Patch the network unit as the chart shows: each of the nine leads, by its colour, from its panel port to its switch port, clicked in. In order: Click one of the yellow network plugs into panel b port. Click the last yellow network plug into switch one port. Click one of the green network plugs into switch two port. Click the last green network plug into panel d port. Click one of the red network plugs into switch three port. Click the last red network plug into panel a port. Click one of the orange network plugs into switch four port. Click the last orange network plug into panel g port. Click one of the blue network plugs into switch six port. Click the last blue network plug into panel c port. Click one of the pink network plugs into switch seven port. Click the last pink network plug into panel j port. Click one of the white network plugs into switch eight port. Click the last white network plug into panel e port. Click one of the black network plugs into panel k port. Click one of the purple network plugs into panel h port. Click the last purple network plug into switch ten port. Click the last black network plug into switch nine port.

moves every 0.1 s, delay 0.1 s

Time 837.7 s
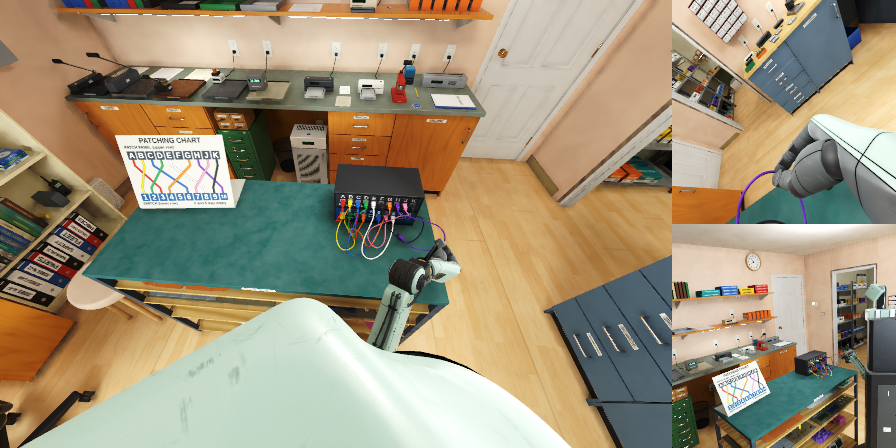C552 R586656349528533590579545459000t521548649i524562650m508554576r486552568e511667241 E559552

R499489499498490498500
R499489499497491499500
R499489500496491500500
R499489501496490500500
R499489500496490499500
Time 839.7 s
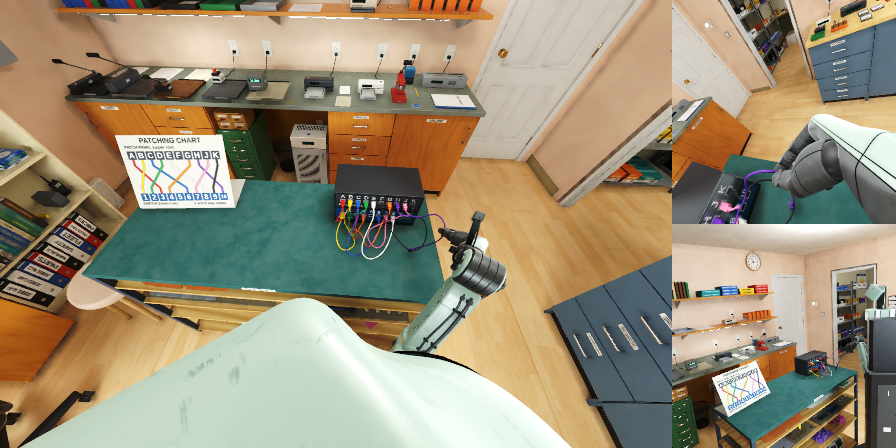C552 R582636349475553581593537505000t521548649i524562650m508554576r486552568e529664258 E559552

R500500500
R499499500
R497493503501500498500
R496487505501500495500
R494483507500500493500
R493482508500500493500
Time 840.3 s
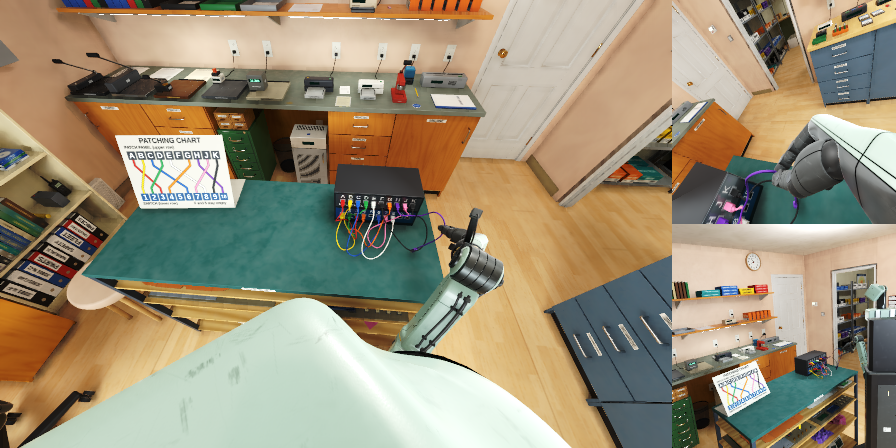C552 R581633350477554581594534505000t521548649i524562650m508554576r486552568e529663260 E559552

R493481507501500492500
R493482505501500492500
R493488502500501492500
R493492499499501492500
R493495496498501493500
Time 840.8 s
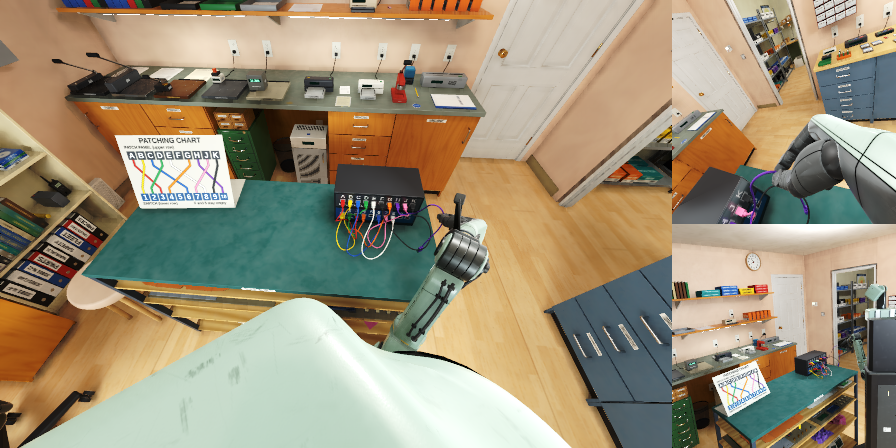C552 R577624353486557581598519504000t521548649i524562650m508554576r486552568e528662265 E559552

R493498494498502493500
R493499493499502492500
R493498493499501493500
R495497494499501494500
R497498496499501495500
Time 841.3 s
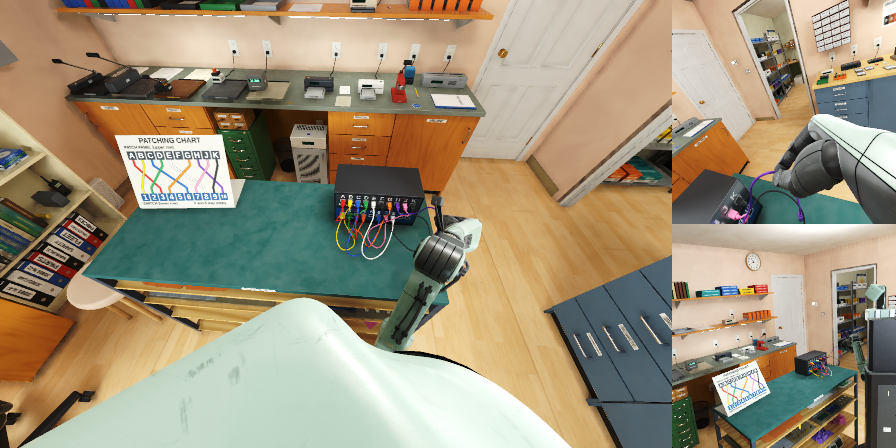C552 R574623350496560580600505501000t521548649i524562650m508554576r486552568e523663262 E559552

R498500498499501497500
R499500499
hold
hold
hold
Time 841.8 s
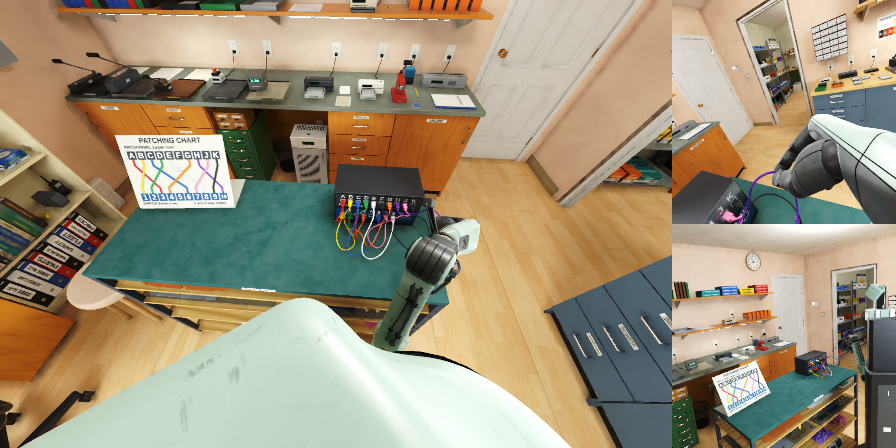C552 R573622349500561579600500499000t521548649i524562650m508554576r486552568e522664261 E559552

R501499504500499502500
R502499509500498504500
R503499513500497506500
R503498515499496507500
R503497515499496508500
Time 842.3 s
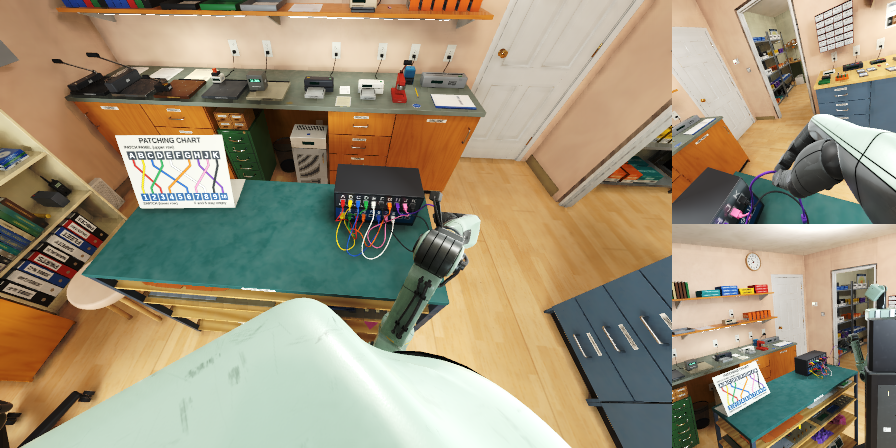C552 R573622353493561579600507503000t521548649i524562650m508554576r486552568e525663265 E559552

R503498515500496508500
R503498515500496507500
R503498514499496507500
R503498512499497506500
R502499509500498505500
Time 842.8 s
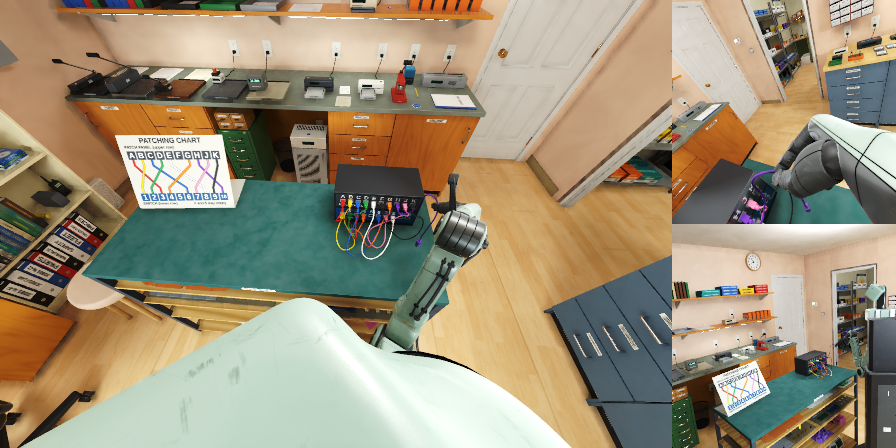C552 R574621361479560577597521510000t521548649i524562650m508554576r486552568e533658274 E559552

R501499504
hold
hold
R500500500
hold
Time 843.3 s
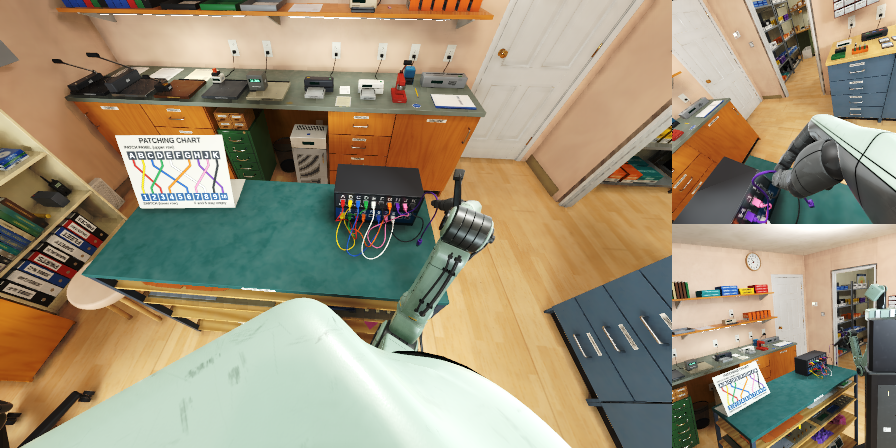C552 R575620363476559577596524512000t521548649i524562650m508554576r486552568e535657277 E559552

hold
hold
hold
R506506502499500499500
R511513505498499498500
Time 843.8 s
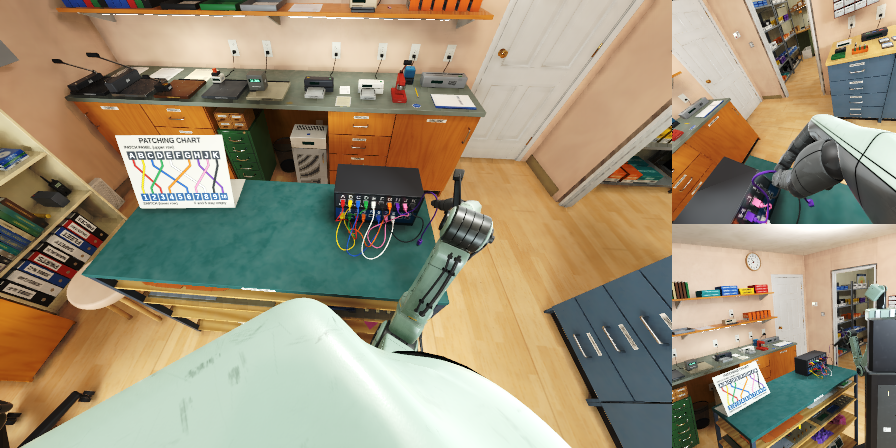C552 R575621363476560577596524511000t521548649i524562650m508554576r486552568e535657277 E559552

R515517506498499498500
R515520506498500497500
R511524502498500495500
R505525497497499493500
R500521488497499493500
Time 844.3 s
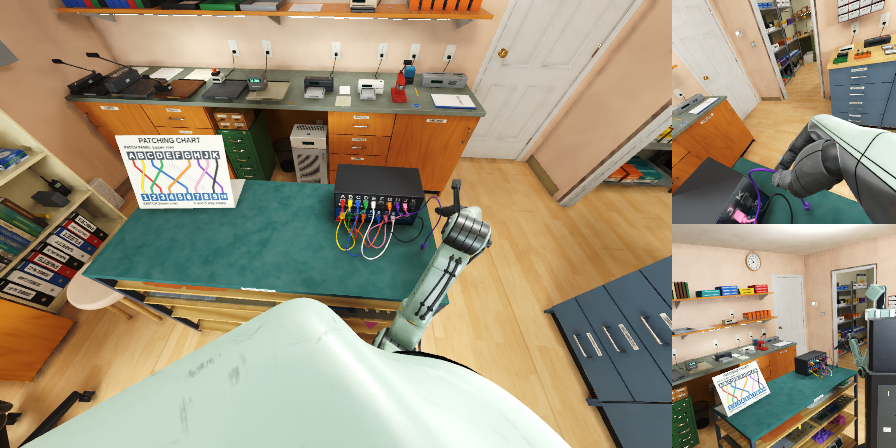C552 R582632365479565573598518512000t521548649i524562650m508554576r486552568e533659272 E559552

R498518481497499494500
R497514477497498494500
R496512475497497495500
R494513476497497495500
R493515478496497495500
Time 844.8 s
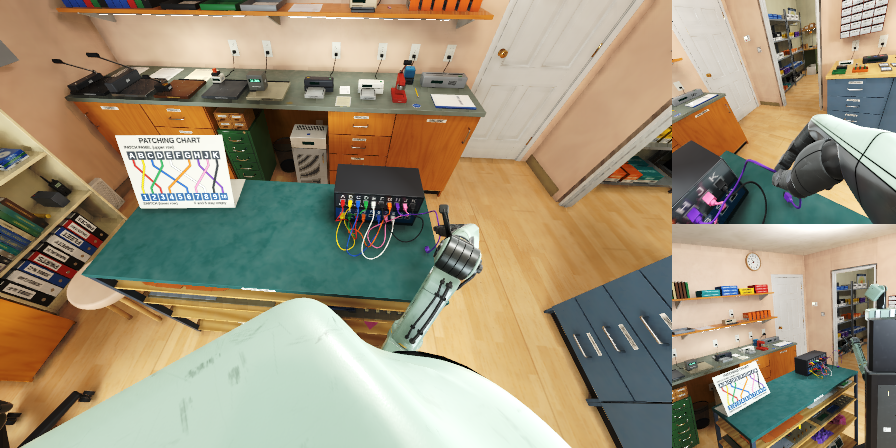C552 R581641354484571569599508515000t521548649i524562650m508554576r486552568e526663261 E559552

R492516479496497496500
R490517481497496496500
R488519482497495496500
R488519483498496495500
R486519486498496495500
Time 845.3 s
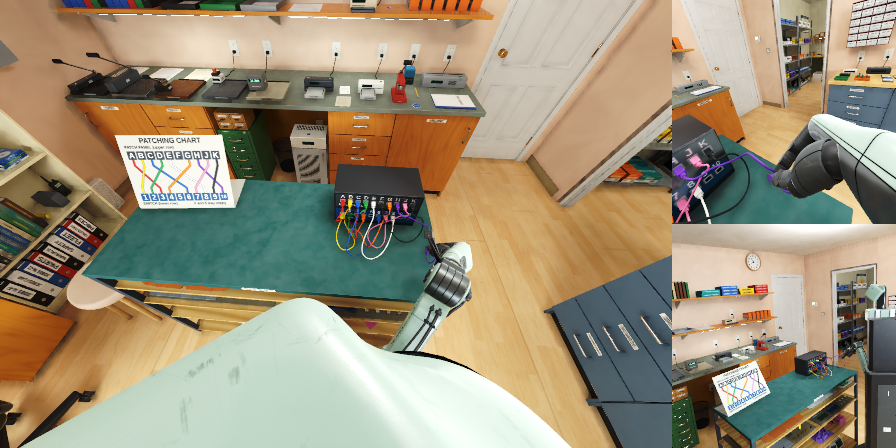C552 R575651343485576563597500522000t521548649i524562650m508554576r486552568e516667247 E559552

R485519489499496495500
R487517491499496496500
R489514493499497497500
R494508496
hold
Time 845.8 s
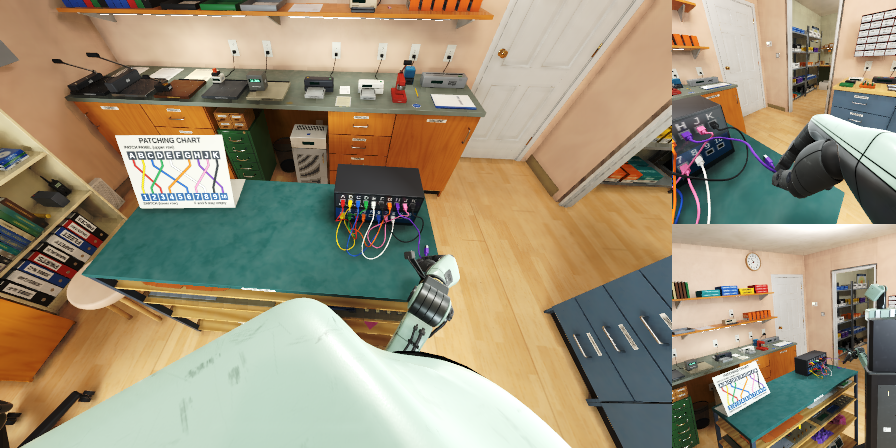C552 R569660337488579560596493529000t521548649i524562650m508554576r486552568e506667233 E559552

hold
hold
hold
hold
R495503501499498500500
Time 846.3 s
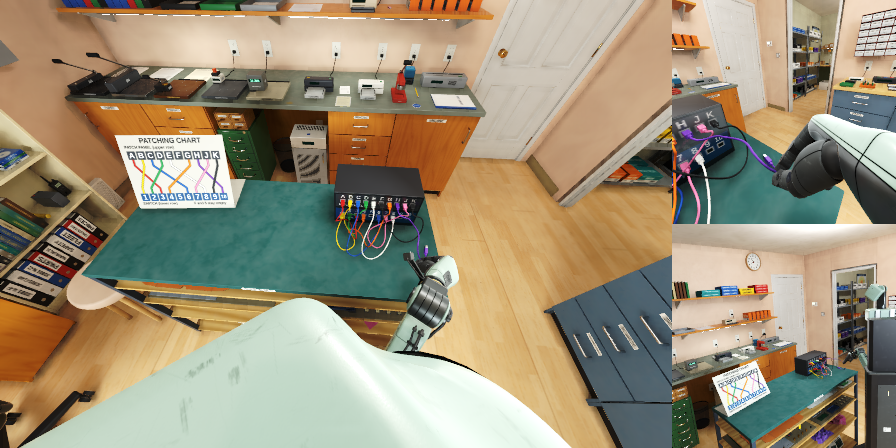C552 R569660337488579560596493529000t521548649i524562650m508554576r486552568e505667232 E559552

R490507501498496501500
R488510501498495501500
R488510501498495501500
R488509501498495501500
R490507501499496501500i501486495
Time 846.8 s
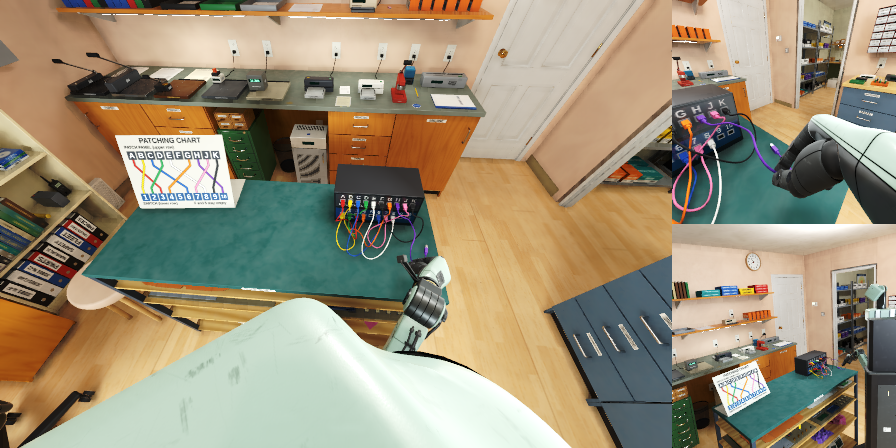C552 R563664337482581556593495536000t521548649i524561650m508554576r486552568e504667231 E559552

R495504501
R498501500500499500500
hold
Ri502486495
hold
hold
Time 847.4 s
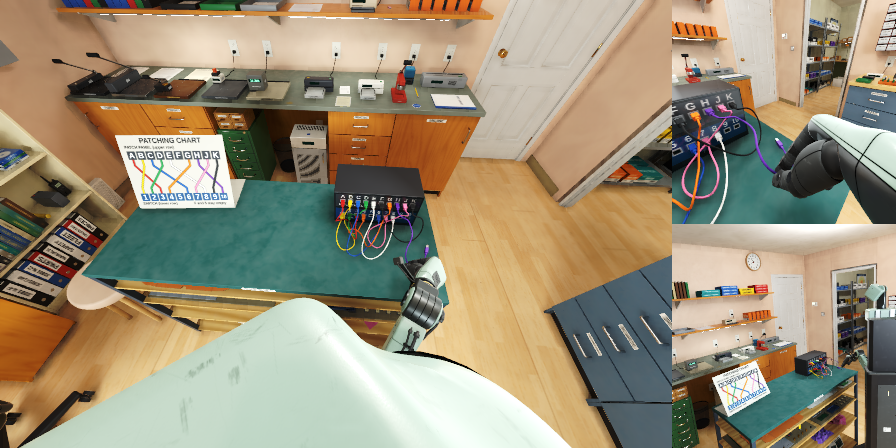C552 R561666338480581555592496539000t520547649i523560650m508554576r486552568e504667229 E559552

Rt500510496i501494497m500499503r501498502
Rt500499498i499507500m500500507r501497508
Rt499491499i498514501m500499512r500499508
Rt500491499i498517500m500499509r500498508
Rt500492500i498513499m500499506r500499505
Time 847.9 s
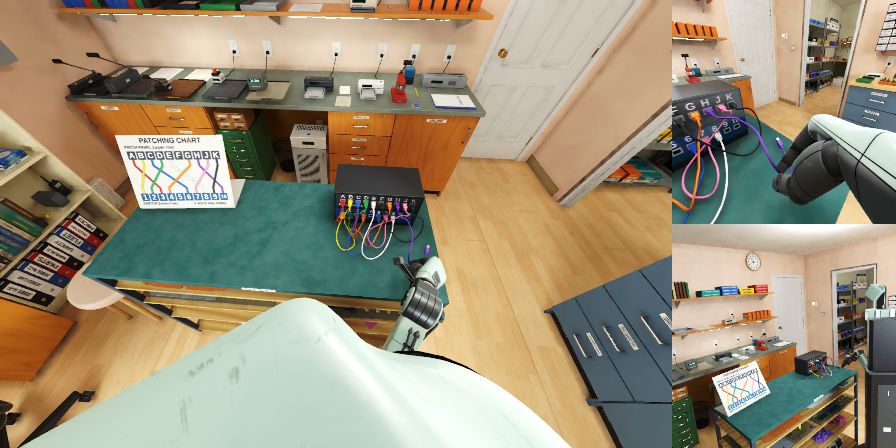C552 R561666338480581555592496539001t519541648i522569650m508553586r486550575e504667229 E559552

Ri499505500
Rt500499500i500500501
hold
Ri500498500
hold
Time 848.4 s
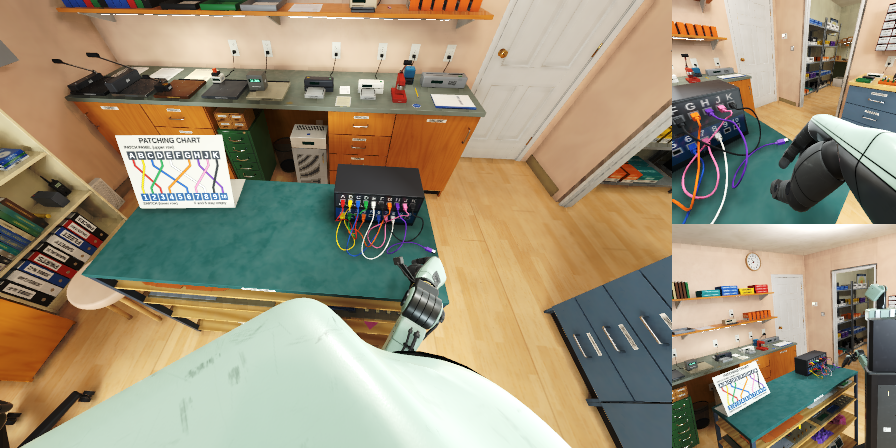C552 R561666338480581555592496539009t519536648i521576651m508552589r487549579e504667229 E559552

hold
hold
hold
R501499499
R502494496
R503489493
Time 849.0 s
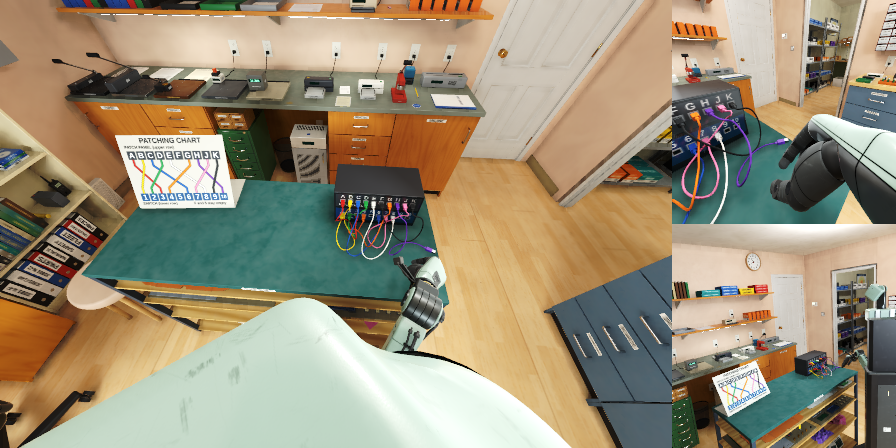C552 R561666337480581555592496539009t519536648i521576650m508552589r487549579e504667229 E559552

R504484489
R505482487
R504483489
R503488492
R502494496499500501500
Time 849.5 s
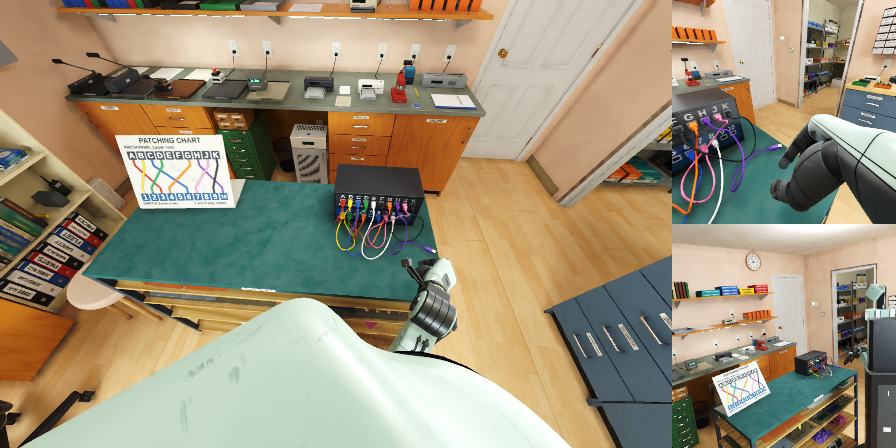C552 R563657332480581556592496539009t519536648i521576650m508552589r487549579e504667232 E559552

hold
hold
R500500500
Rt500499501i500502500
R503500503498499498500
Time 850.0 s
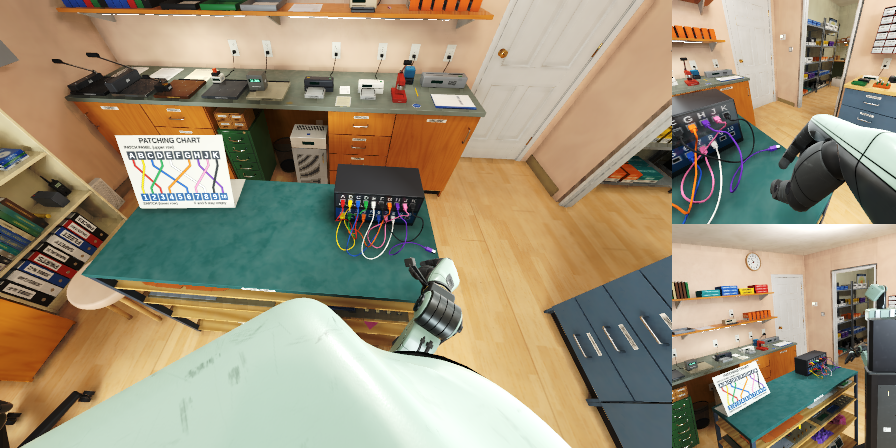C552 R563656331479581555592497539009t519536648i521576650m508552589r487549579e505667233 E559552

R506500507496497497500
R509501510494495497500
R512501513492494496500
R515501516490492494500
R516501518489491493500
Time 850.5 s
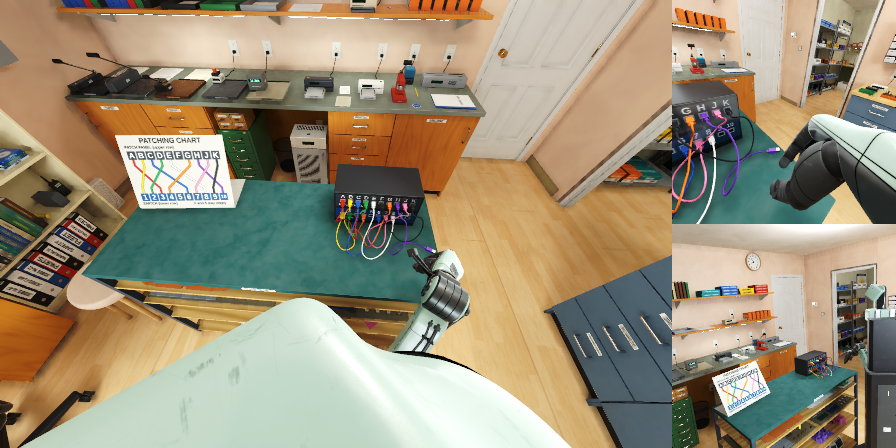C552 R568657335481588544588496547011t519535649i521577650m508552589r487549579e512667241 E559552

R517501519488491493500
R518501520488491493500
R518501520488491492500
R517501520488490492500
R516502520488490492500
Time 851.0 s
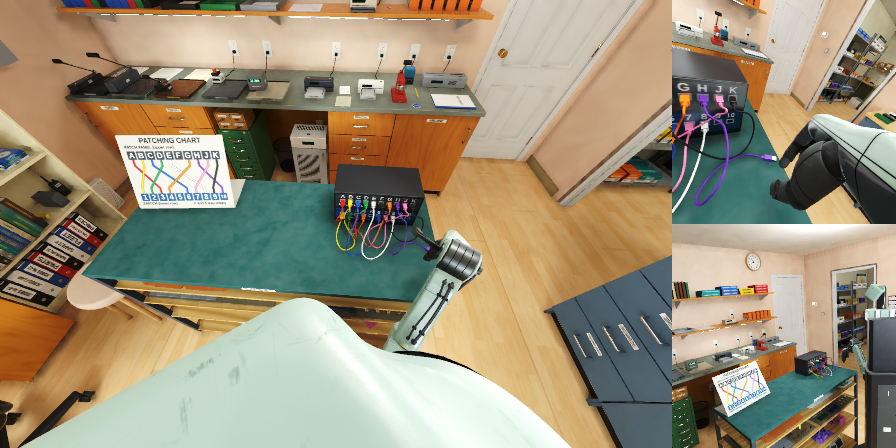C552 R578658345488597520578497563011t519535649i521577650m508552589r487549579e526664259 E559552

R515504520488491492500
R510510522489492490500
R506515524490492489500
R504518524491492488500
R503518523492493488500
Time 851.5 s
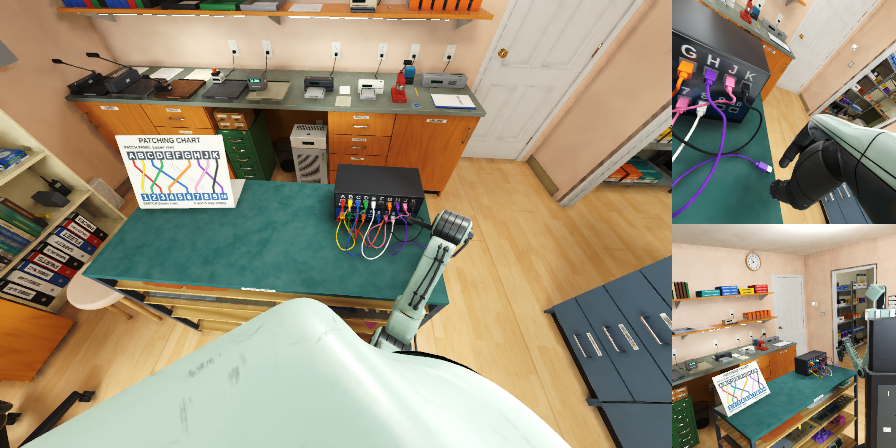C552 R585663357504600497565500576011t519535649i521577650m508552589r487549579e532659273 E559552

R502515520493494490500
R502513516494495492500
R502510512496496494500
R501507508498497495500
R501503504
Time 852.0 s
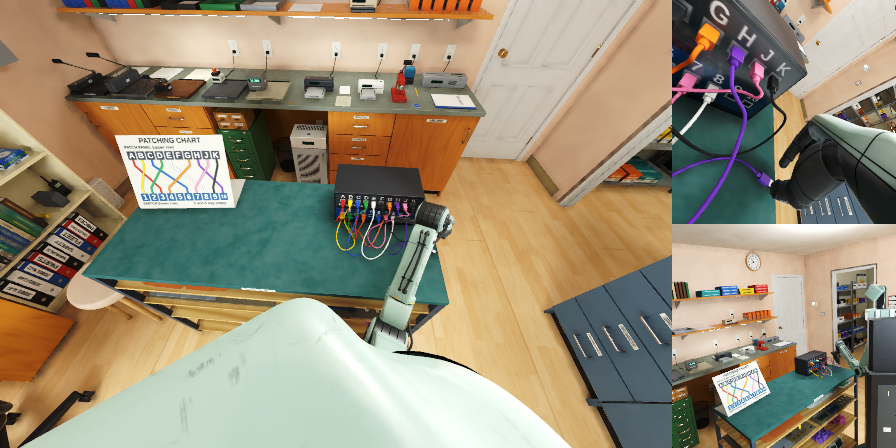C552 R587671365520597485557500582011t519535649i521577650m508552589r487549579e530657279 E559552

hold
R500500500500500500500
hold
R500501500
R500506499
R500512498
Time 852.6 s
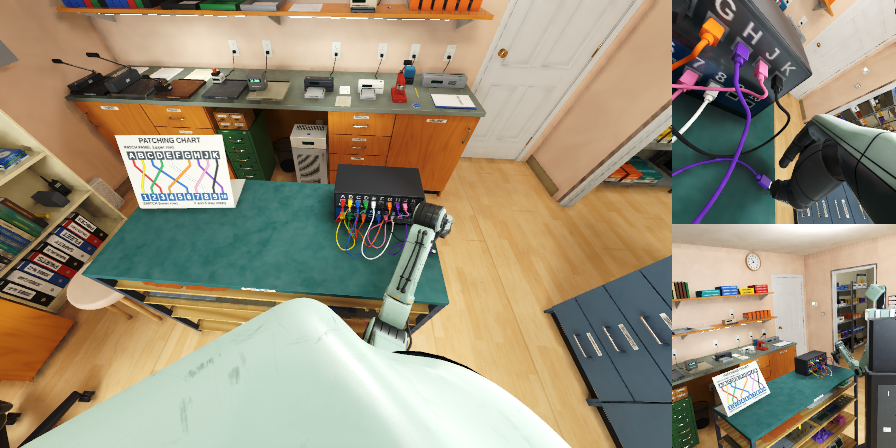C552 R587672366522596485557500582011t519535649i521577650m508552589r487549579e529657279 E559552

R500517497500499500500
R500519498
R500517499
R500512500
R500507499
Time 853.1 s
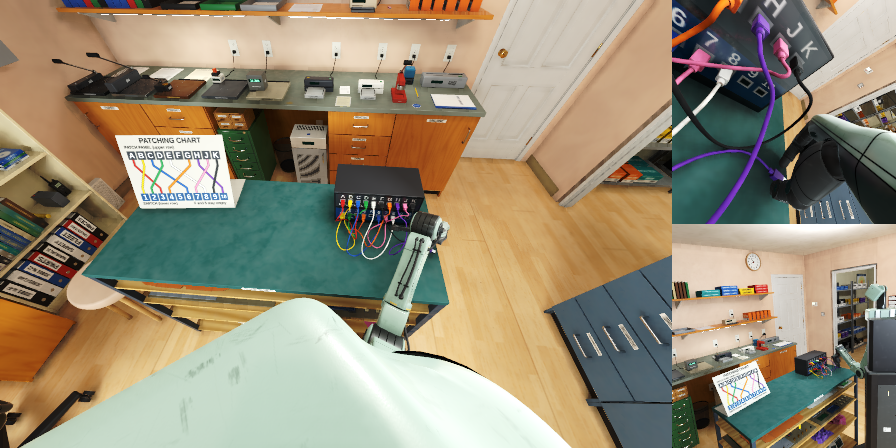C552 R587681365522596485556500583011t519535649i521577650m508552589r487549579e528659275 E559552

hold
hold
hold
R500501500
R500502500
hold
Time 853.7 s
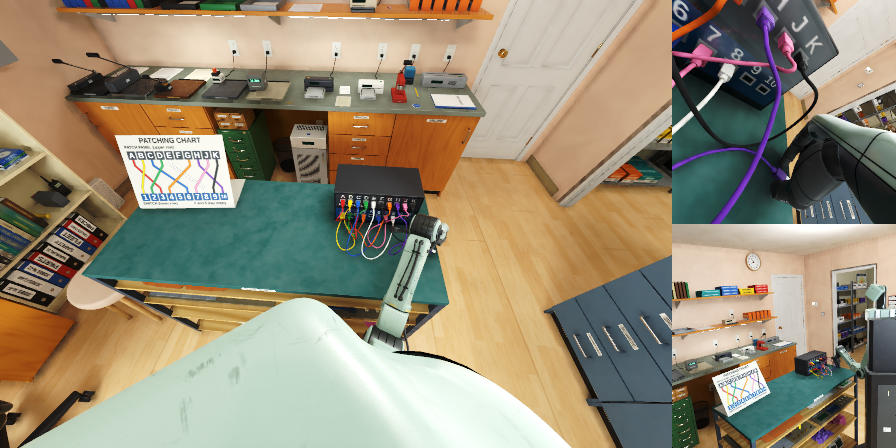C552 R587682365522596485556500583011t519535649i521577650m508552589r487549579e527659274 E559552

hold
Rt500505500i500496500
Rt500507500i500495500
R500501500i500494500
Rt500506500i501493500
Rt500506500i501493500
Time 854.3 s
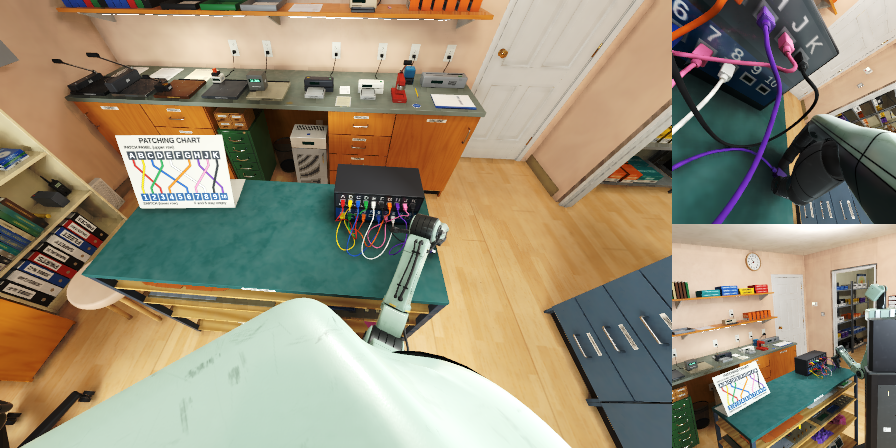C552 R587682365522596486556500583003t519541649i521574651m508552589r487549579e527659274 E559552

Rt501502499i501496499
Rt501505497i501493497m500500499r500500499
Rt501509496i502489496m500499496r500500496
Rt501510497
Rm500500496r500500496
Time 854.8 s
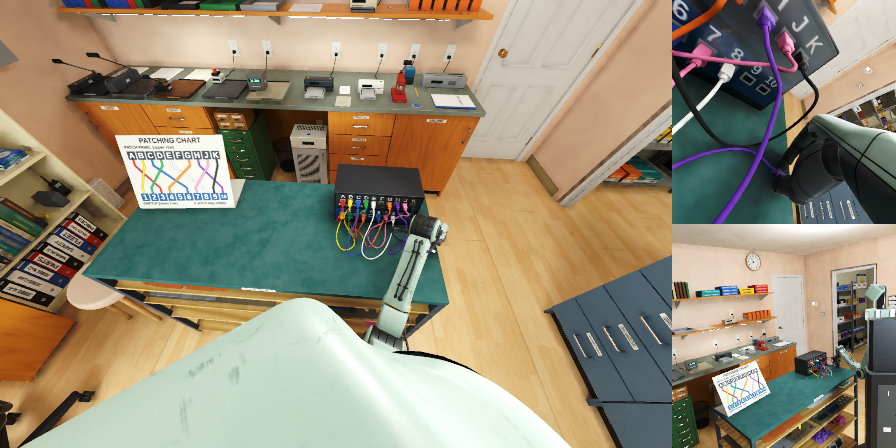C552 R587682365522596485556500583000t520542648i521571650m508552588r487549578e527659274 E559552

Rm500500496r500500497
Rm500500496r500500497
Rm500500496r500501497
R499499498500498500500t501511497i502488496m500500496r500501497
R499496496500496500500m500500496r500501497
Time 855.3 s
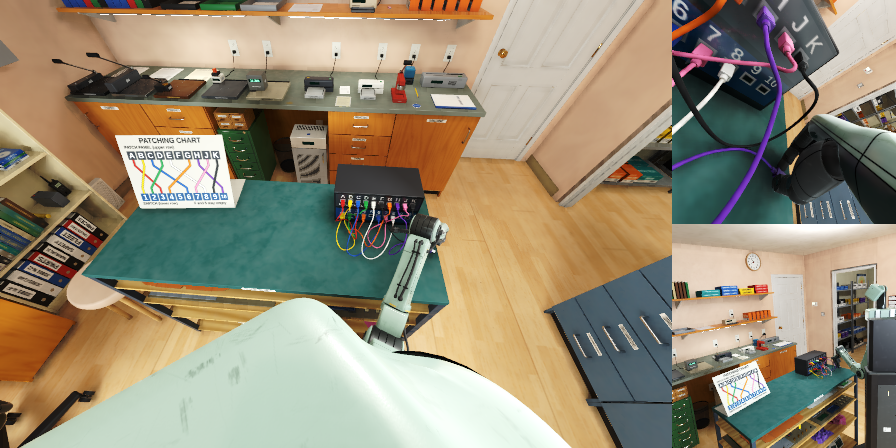C552 R587682365522596485556500583000t519543648i521571650m508552581r487549572e527659274 E559552

R500494494500493500500t501510497i501489497r500501497
R499494492500490500500t501506498i501493498m500501498
R498497491500488500500t501505499i501494499m500502499
R498499491500487500500t501506498i501494498m500501501r500500501
R498499492500487500500t501508498i501492498
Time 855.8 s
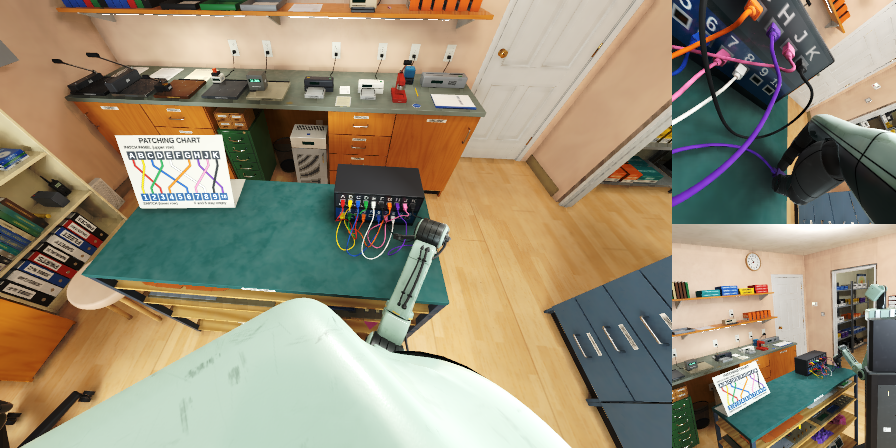C552 R587680362524596489543499590001t519542649i521571651m509553577r487550568e527661270 E559552

R498500492500488500500t501509497i501491497m500501500r500501500
R498501491500488501500t501510497i501490497m500501499r500501499
R498500491500487501500t501511497i502489496m500501498
R498500491500487500500t501510498i502490497r500500499
R498500491500488500500t501511497i502489497
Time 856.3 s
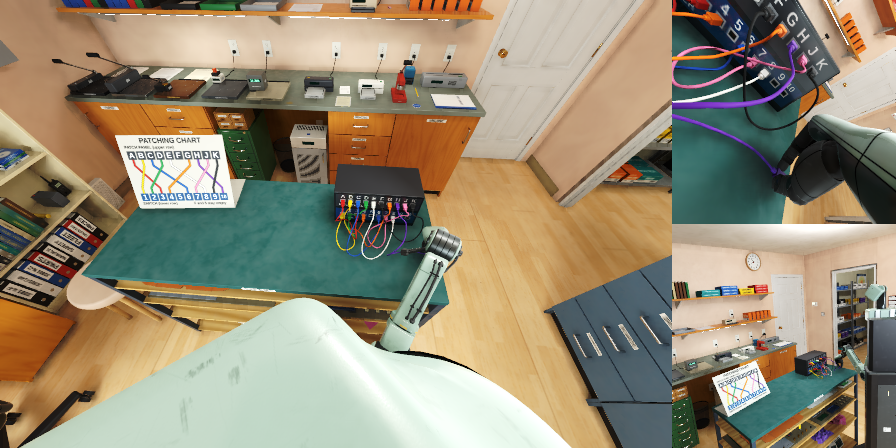C552 R585680357526596496519499598001t519543648i521571650m509554577r486551568e527662265 E559552

R498500492500488501500t502512496i502489496
R499500492499488501500t501508497i501491497
R498500492499487500500t501509497i501490497
R497500493500487500500t501508498i501492498
R495500494500488500500t501506499i501495499m500499501
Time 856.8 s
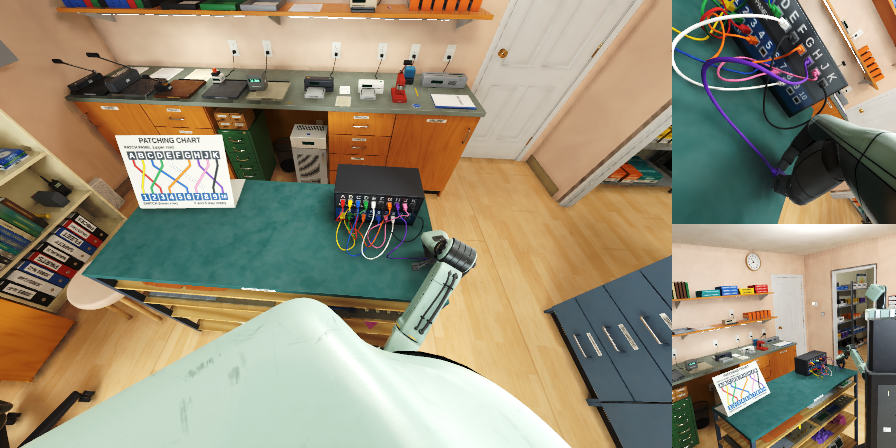C552 R584680353527596502495500600001t519543648i521571650m509554576r486551568e528663262 E559552

R494500495500488500500m500499502r500500501
R494500496500487501500r500499502
R494500496500487501500m500500502
R494500496499488501500i501493498
R494500496499488500500t501505498r500500501
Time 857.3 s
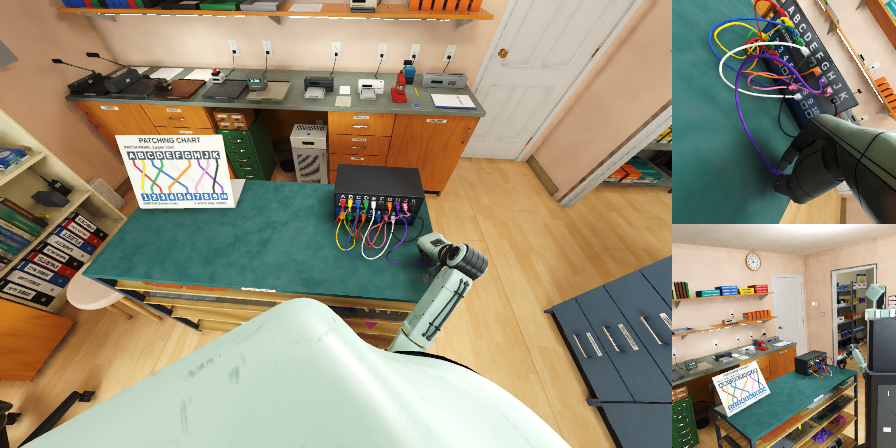C552 R581680350525596509470499596001t520543649i522572651m509553578r487550569e530663261 E559552

R494500496500487500500
R494500496500487501500i500494498m500500501
R494500496500487501500t501506499i500493498
R494500496500488500500i501494498
R494500496500488500500
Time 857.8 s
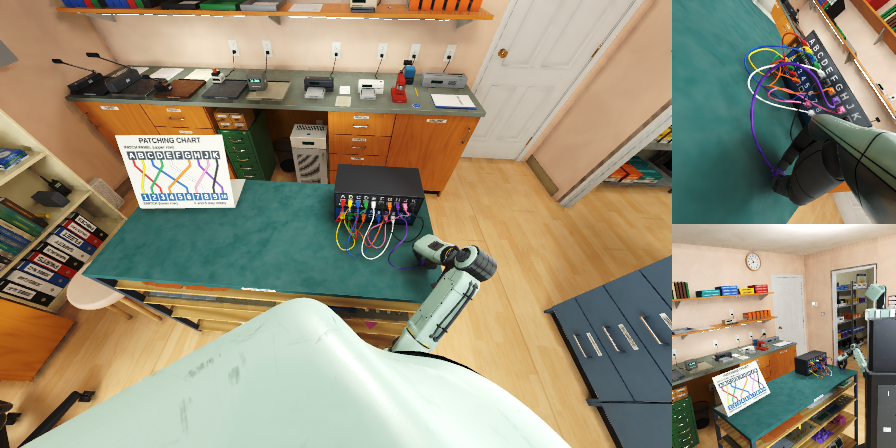C552 R577680348523596514448499585001t520542649i521571651m509553579r486550570e532662261 E559552

R494500497499487500500
R493500499499487501500
R492500501500488501500
R492501503500488500500t501507498
R490500505500487500500t500506498
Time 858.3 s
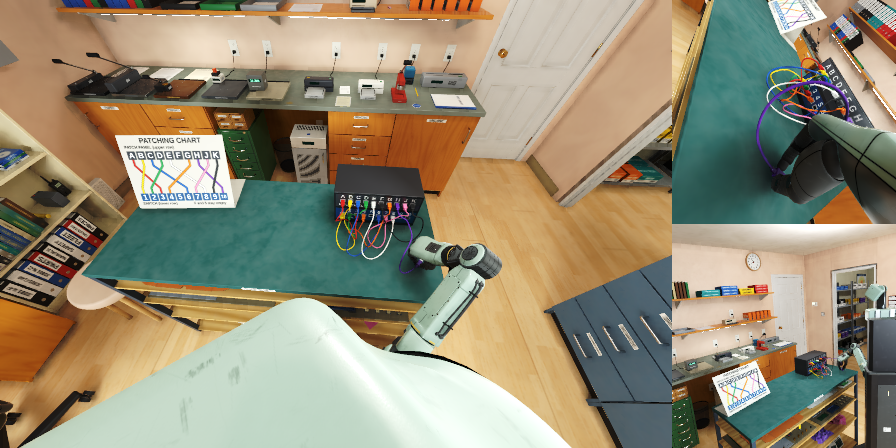C552 R573680347519596519429500571001t520542649i522571650m509553580r486550570e534661263 E559552

R490500505500487500500t501506498
R490500505500487500500
R490500506499487501500
R490500506499488501500
R491500506500488500500t501507498
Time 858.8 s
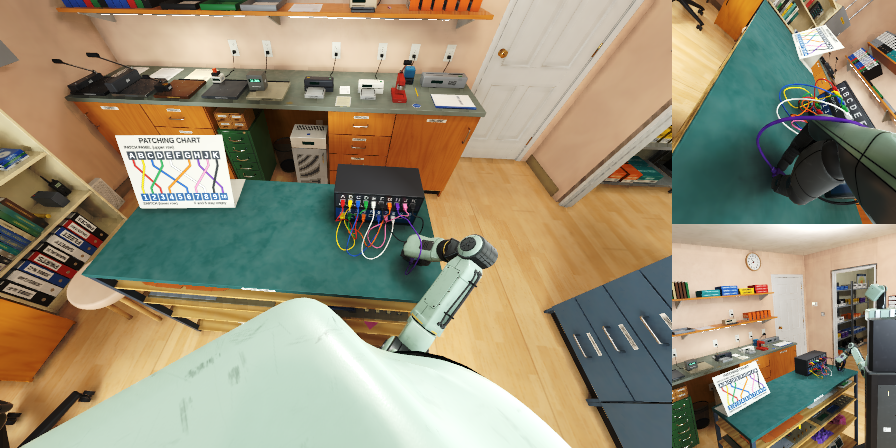C552 R568680350513596523414500551001t520542649i522571650m509553580r486550570e537659268 E559552

R491501507500487500500t501508498i501492498m500500498r500500499
R491501509500488500500t500506498i500494498m500500499
R492501510500489500500t501506498
R493502509500490501500
R495504507500493501500r500500501
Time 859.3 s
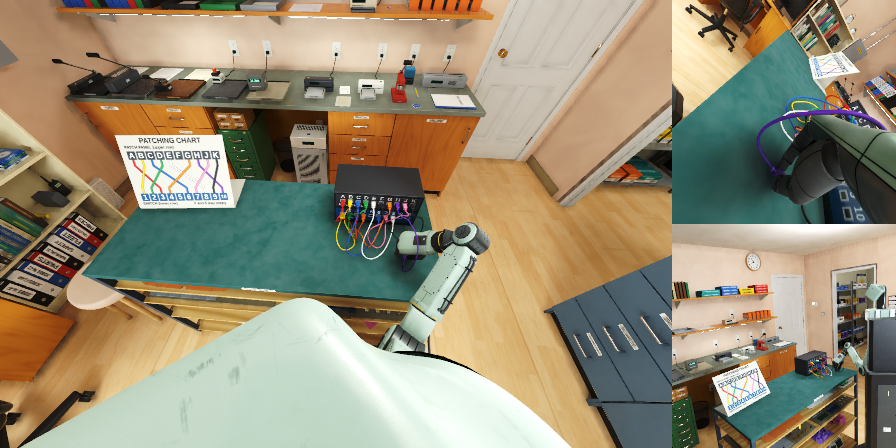C552 R562681355508596525404500529001t520542649i521571650m509554579r487550569e539656274 E559552

R498504504500497500500t501507498i501493498
Rt501506499i501495499
R500500500m499500501
hold
Ri501494498
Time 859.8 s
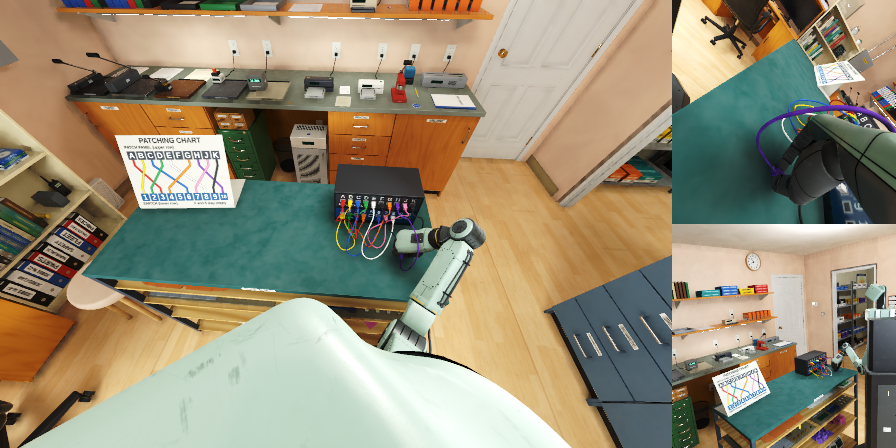C552 R561682357506597526403500523001t520542649i521571651m508553579r486550570e540655277 E559552

hold
Rt500503499i500497499
Rt500501500i500500501
Rt500499500i500501500
Ri500501500
